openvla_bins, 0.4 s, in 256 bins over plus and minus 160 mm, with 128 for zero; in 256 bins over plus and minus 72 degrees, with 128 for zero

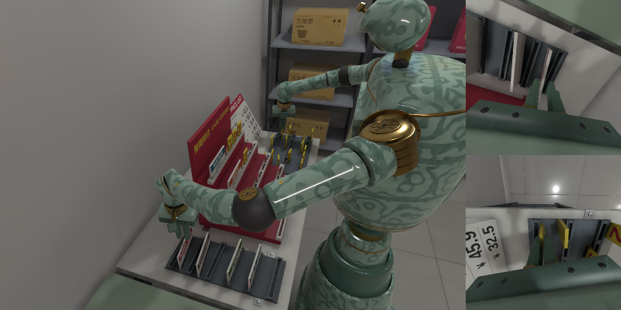R 260 -144 1510, 3 81 58, 100 3 -9, 5. L -158 253 912, 4 81 58, -98 -8 18, 16. Base. Camera 824, -3 -81 -58

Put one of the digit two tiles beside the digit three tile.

128 125 125 128 128 128 0 128 128 128 128 128 128 37 128 128 128
